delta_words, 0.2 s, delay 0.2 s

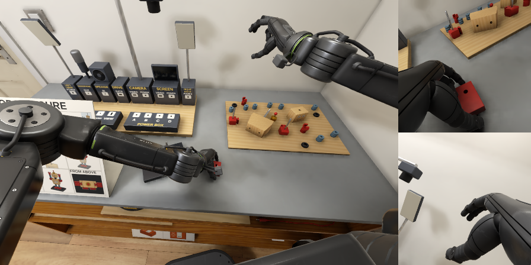R 158 168 495, -44 59 68, -8 -78 63, 57, tips 13 4 105, 20 74 105, 5 74 105, -8 33 55, -18 33 50. L 57 502 283, 38 92 -7, -19 0 -98, 40, tips 13 -3 105, 13 -75 105, 5 -37 62, -9 -34 55, -18 -33 50. Base. Head -12 48. Camera 1345, 0 74 67, 100 0 0

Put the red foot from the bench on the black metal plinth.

R right 0 open 1t500499500i500500500m500500500r500500500l499500500 L right 0 tipaway 0 close 3t500498500i500504501m500500500r500500500l500500500 B500500500
